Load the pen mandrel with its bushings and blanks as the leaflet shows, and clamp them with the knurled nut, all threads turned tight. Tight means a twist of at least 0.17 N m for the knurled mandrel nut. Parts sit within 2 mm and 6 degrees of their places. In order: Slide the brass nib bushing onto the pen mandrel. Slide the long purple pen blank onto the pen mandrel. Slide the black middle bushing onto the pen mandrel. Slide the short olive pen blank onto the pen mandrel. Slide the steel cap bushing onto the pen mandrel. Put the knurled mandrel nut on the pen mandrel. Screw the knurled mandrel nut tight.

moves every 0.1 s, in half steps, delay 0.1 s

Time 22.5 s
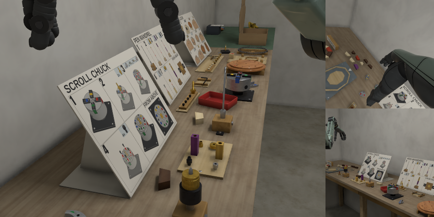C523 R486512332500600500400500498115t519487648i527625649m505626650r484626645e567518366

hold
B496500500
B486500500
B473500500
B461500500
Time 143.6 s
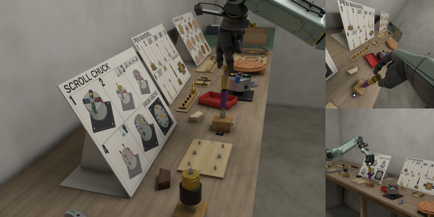C523 R548561487500600501518499598000t504542648i536565649m508554583r487550575e621533424

Rt513507499
Ri494492496
Rt513509498i494492496
Rt513510497i494491496
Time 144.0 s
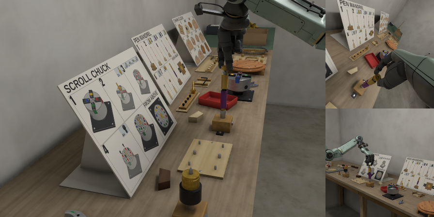C523 R548561487500600501518499598002t508540649i532567650m508554583r487550575e621533424

Rt513511496i495490496
Rt512513496i495489496
Rt511514496
Rt510515496
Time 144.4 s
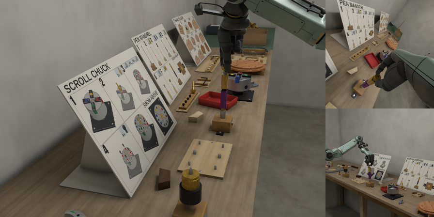C523 R548561487500600501518499598007t514536649i525571650m508554583r487550575e621533424

Rt503499499i498503499
Rt501496499i499506499
Rt499496499i501505499
R500500500t494498500i507502500
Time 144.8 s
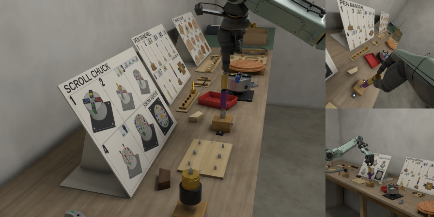C523 R548561487500600501518499598011t519533648i521574650m508554583r487550575e621533424

Rt488503500i512498501
Rt485508500i514493500
Rt489509500i510492500
Rt497510500i502491499
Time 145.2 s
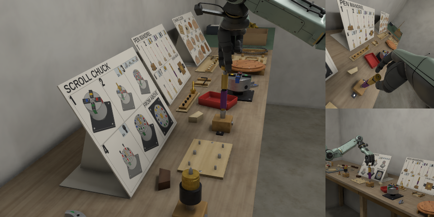C523 R548561487500600501518499598011t508534648i533574650m508554583r487550575e621533424

Rt506512499i495488497
Rt511513498i493486496
R500500500t513508499i495491497
Ri495492497
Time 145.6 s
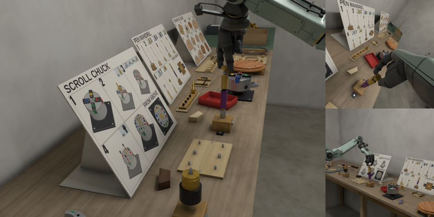C523 R548561487500600501518499598000t505543648i535565649m508554583r487550575e621533424

Rt512507499i494492497
Rt512508498i494492496
Rt513510497i494491496
Rt513511496i494491495
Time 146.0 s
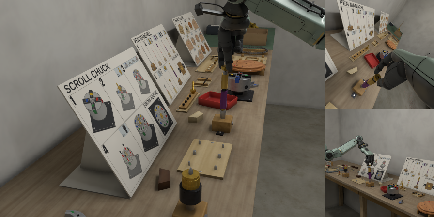C523 R548561487500600501518499598003t508539649i531568650m508554583r487550575e621533424

Rt513512496i495490495
Rt512513496i496489496
Ri497488496
Rt504499500i497502500
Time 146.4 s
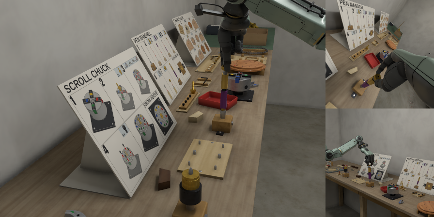C523 R548562487500600501518499598008t516536649i524572650m508554583r487550575e621533424

Rt502496500i499504500
Rt500496500i500505500
Rt496498500i504503500
Rt489501500i510500500
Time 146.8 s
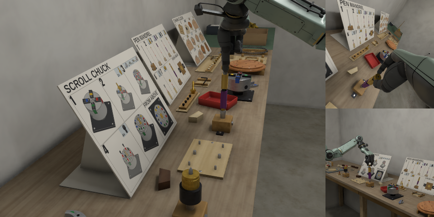C523 R548561487500600501518499598013t519532649i521575650m508554583r487550575e621533424

Rt485506500i514495500
Rt486508500i513492500
Rt494509499i506491499
Rt503511499i498489498
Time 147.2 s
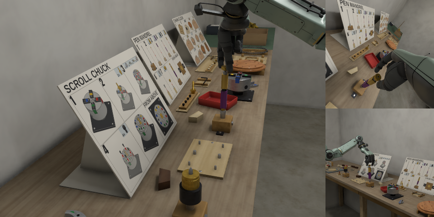C523 R548561487500600501518499598008t505536649i536573650m508554583r487550575e621533424

Rt510513498i493487496
R500500500t513509499
Ri495492497
Rt512507499i495492497
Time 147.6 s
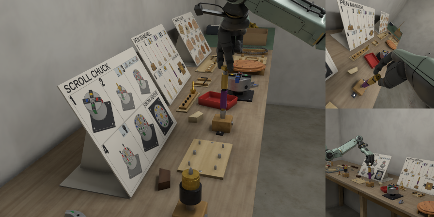C523 R548562487500600501518499598000t505543648i535565649m508554583r487550575e621533424

Rt512508498i494492496
Rt513509497i494492496
Rt513510497i494491496
Rt513512497i494490496
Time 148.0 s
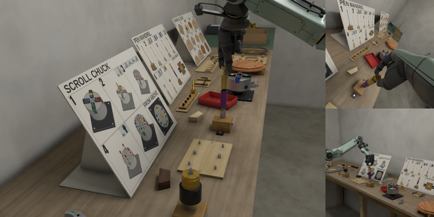C523 R548561487500600501518499598003t509539649i531568650m508554583r487550575e621533424

Rt512513496i495489496
Rt511514496i496489496
Rt505500499i497502500
Rt502498499i498504499
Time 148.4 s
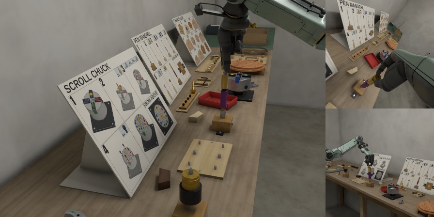C523 R548561487500600501518499598008t517535649i523572650m508554583r487550575e621533424

Rt501496499i500505499
Rt498497500i502504500
Rt493499500i508501500
Rt487504500i513496500
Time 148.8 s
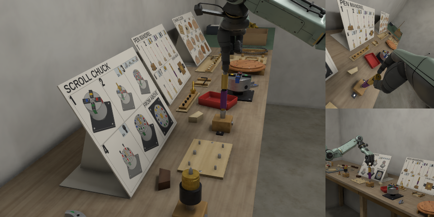C523 R548561487500600501518499598014t519532648i522577649m508554583r487550575e621533424

Rt485508500i514492500
Rt490509500i508492500
Rt500510500i501491499
Rt508513499i494488497
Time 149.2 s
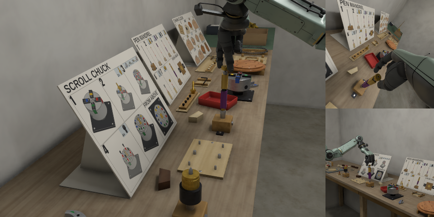C523 R548561487500600501518499598005t503538648i537570650m508554583r487550575e621533424

Rt511513498i493487496
Rt512508499i495492497
Rt512507499i495492497
Rt513507499
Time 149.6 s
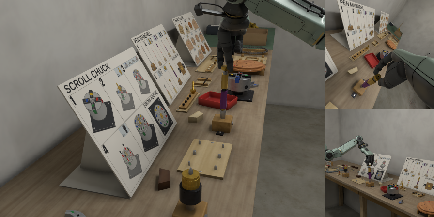C523 R548561487500600501518499598000t505542648i534565650m508554583r487550575e621533424

Rt512509498i494492496
Rt513510497i494492496
Rt513511496i493491495
Rt513512496
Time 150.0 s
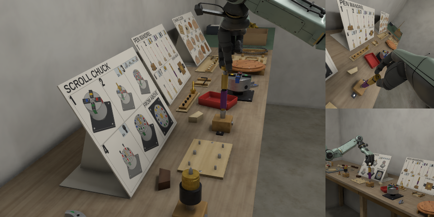C523 R548561487500600501518499598004t510538649i530569650m508554583r487550575e621533424

Rt512513496i496489496
hold
Rt503499499i497503500
Rt501496499i499505500
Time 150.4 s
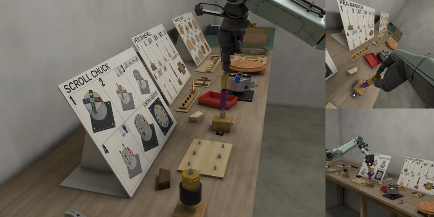C523 R548562487500600501518499598008t518535649i522572650m508554583r487550575e621533424

Rt499496500i500505500
Rt495498500i505503500
Rt489502500i511498500
Rt485507500i514494500
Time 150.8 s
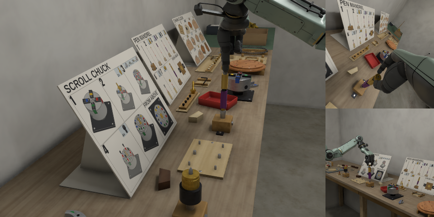C523 R548561487500600501518499598015t518531648i523577650m508554583r487550575e621533424

Rt487508500i512492500
Rt495510500i504491499
Rt505512499i497489497
Rt511513498i493486496
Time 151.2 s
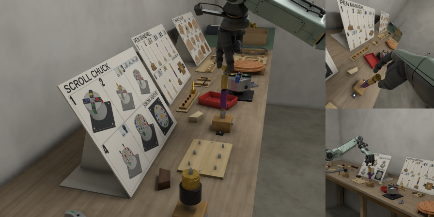C523 R548561487500600501518499598003t502539648i538569650m508554583r487550575e621533424

Rt513508499i494491497
hold
Rt512507499i495492497
Rt512509498i495492496
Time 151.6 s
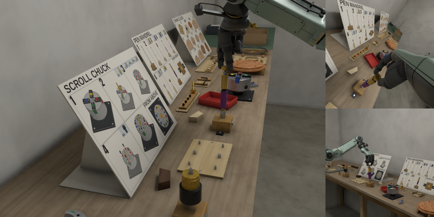C523 R548561487500600501518499598000t506541648i534566650m508554583r487550575e621533424

Rt513510497i494492496
Rt513511497i493491496
Rt513512496
Rt512513496i495489496
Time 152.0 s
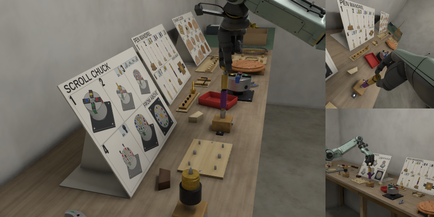C523 R548561487500600501518499598005t511537649i528570650m508554583r487550575e621533424

Rt511514496
Rt505500500i497502500
Rt502497499i499504499
Rt501496499i500506499
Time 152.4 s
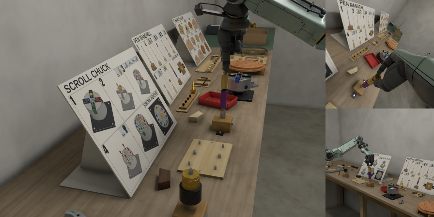C523 R548561487500600501518499598009t519535649i522572650m508554583r487550575e621533424

R500502500t497497499i503504499
Rt491500500i509500500
Rt485505500i513495500
Rt485509500i513492500
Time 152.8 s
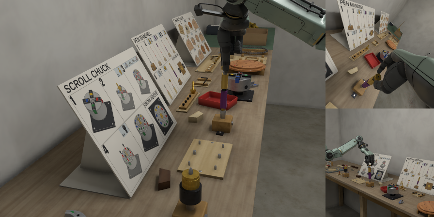C523 R548562487500600501518499598015t516531648i525577649m508554583r487550575e621533424

Rt492509500i507492500
Rt502511500i500490499
Rt510513499i494487497
Rt511513498i492487496
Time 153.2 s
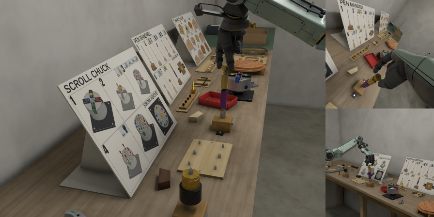C523 R548562487500600501518499598001t503541648i537568649m508554583r487550575e621533424

Rt512507499i494492497
Rt512507499
Rt512507498i495492496
Rt513509498i495492496
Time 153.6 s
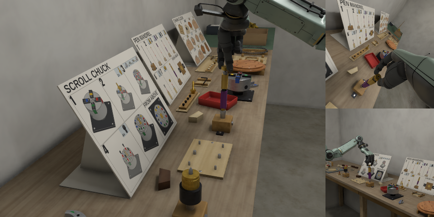C523 R548562487500600501518499598001t507541649i533567650m508554583r487550575e621533424

Rt513510497i494491496
Rt513511497i494490496
Rt513512496i495489496
Ri496488496
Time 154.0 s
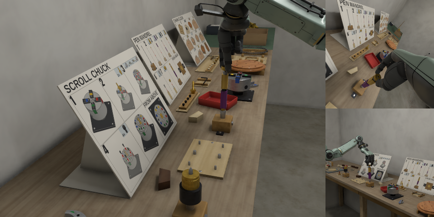C523 R548562487500600501518499598006t513537649i527570650m508554583r487550575e621533424

Ri498488496
Rt502499499i498503499
Rt501496499i500506499
Rt499496500i502505500
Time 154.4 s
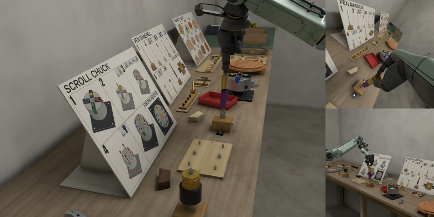C523 R548562487500600501518499598009t519535649i521572650m508554583r487550575e621533424

Rt493498500i506502500
Rt487503500i512497500
Rt485508500i514493500
Rt489509500i510492500
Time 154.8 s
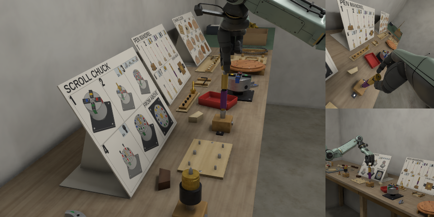C523 R548562487500600501518499598014t513532648i528576650m508554583r487550575e621533424

Rt498510500i503491499
Rt506512499i495488497
Rt511513498i493487496
Rt512508499i494491497
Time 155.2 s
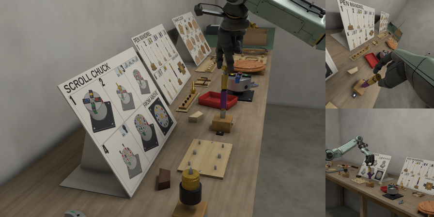C523 R548562487500600501518499598000t504542649i536565649m508554583r487550575e621533424

Rt512507499i495492497
Rt512507499i495492497
Rt512509498i494492496
Rt513510497
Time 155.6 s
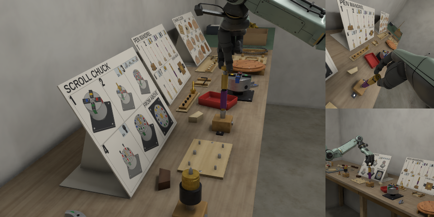C523 R548562487500600501518499598001t507540649i533567650m508554583r487550575e621533424

Rt513511496i494491495
Rt513512496i495490496
Rt512513496i495489496
hold
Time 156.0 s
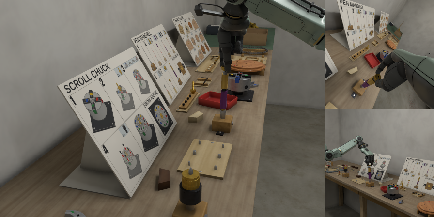C523 R548562487500600501518499598007t514536649i526571650m508554583r487550575e621533424

Rt503499500i497502500
Rt501497499i499505500
Rt500496500i500505500
Rt496498500i504503500
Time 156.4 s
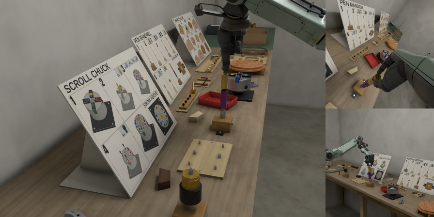C523 R548562487500600501518499598011t519534649i521574650m508554583r487550575e621533424

Rt490501500i510499500
Rt485506500i514494500
Rt486508500i513492500
Rt494509499i506492499
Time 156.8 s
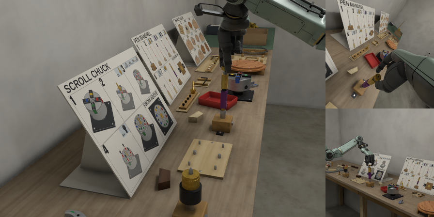C523 R548562487500600501518499598012t510533649i531575650m508554583r487550575e621533424

Rt504511499i498490498
Rt510513498i493487496
Rt513508500
Ri495492497
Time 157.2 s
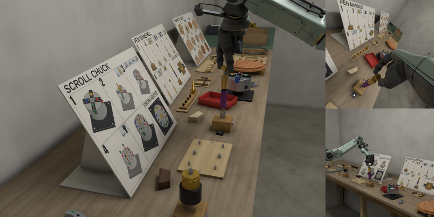C523 R548562487500600501518499598000t505543648i535565649m508554583r487550575e621533424

Rt512507499i495492497
Rt512508498i494492496
Rt513509497i494491496
Rt513510497i494491496
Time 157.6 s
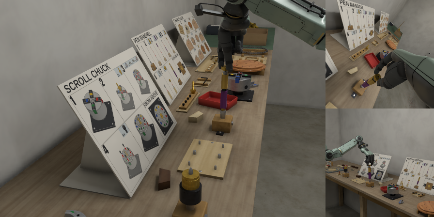C523 R548562487500600501518499598002t508540649i532567650m508554583r487550575e621533424

Rt513511496i494490495
Rt512513496i495489496
Rt511514496i496488496
Rt504500500i496502500
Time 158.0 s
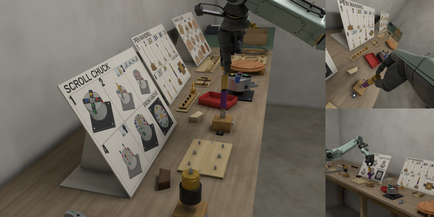C523 R548562487500600501518499598008t515536649i525571650m508554583r487550575e621533424

Rt502498500i498503500
Rt501496499i500505499
Rt499497499i503504499
Rt493499500i508501500
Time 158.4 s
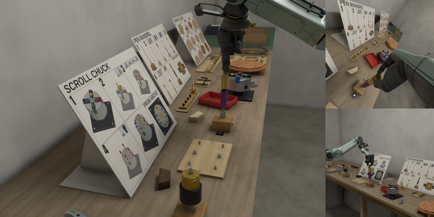C523 R548562487500600501518499598012t519533649i521575650m508554583r487550575e621533424

Rt487504500i513496500
Rt485508500i514492500
Rt490509500i509492500
Rt499510500i501491499
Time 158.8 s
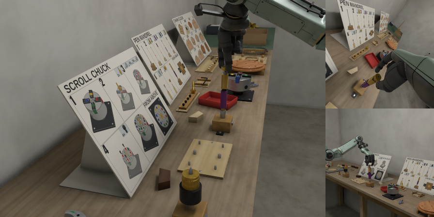C523 R548562487500600501518499598009t507535648i534573650m508554583r487550575e621533424

Rt508512499i494488497
Rt511513498i492486496
Rt512508499i495492497
Rt512507499i495492497
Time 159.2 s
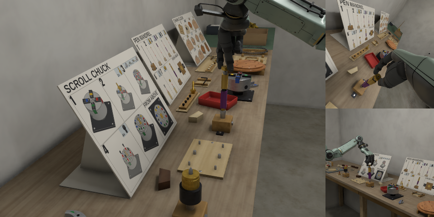C523 R548562487500600501518499598000t505543648i535565649m508554583r487550575e621533424

Rt513507498i495492496
Rt513509498i494492496
Rt513510497i494491496
Rt513511497i494491496
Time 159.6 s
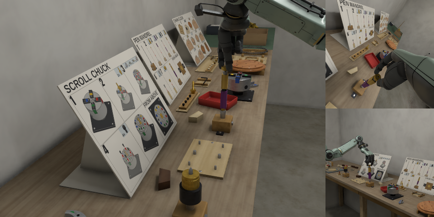C523 R548562487500600501518499598003t509539649i532568650m508554583r487550575e621533424

Rt512512496i494490496
Rt511513496
Rt510514496
Rt503499500i498502500
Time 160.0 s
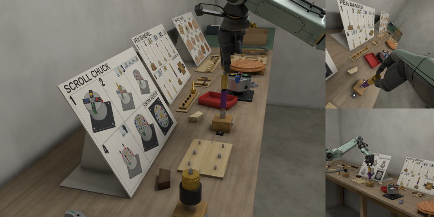C523 R548562487500600501518499598008t516535649i523572650m508554583r487550575e621533424

Rt502496500i499505500
Rt500496499i500505499
Rt495498499i505503499
Rt488502500i510499500
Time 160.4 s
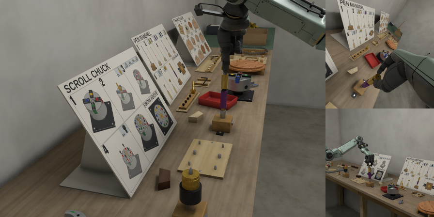C523 R548562487500600501518499598013t519532649i522576650m508554583r487550575e621533424

Rt485507500i514494500
Rt487508500i512492500
Rt496510499i505491499
Rt505511499i497489498
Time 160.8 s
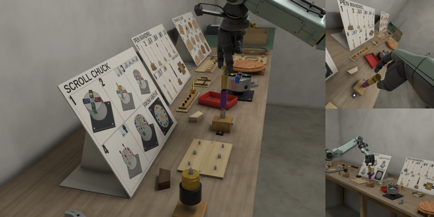C523 R548562487500600501518499598007t504537648i536572650m508554583r487550575e621533424

Rt511513499i492486497
Rt512508500i493491498
Rt512507499i495492497
Rt512508499i495492496
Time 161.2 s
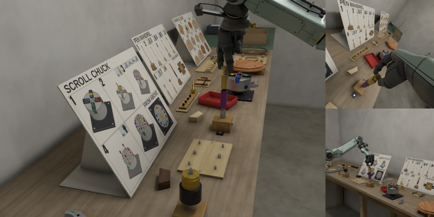C523 R548562487500600501518499598000t505542648i534566650m508554583r487550575e621533424

R500502500t512509498i495492496
Rt512510497i494492495
Rt513510496i494491495
Rt513511496i494490495
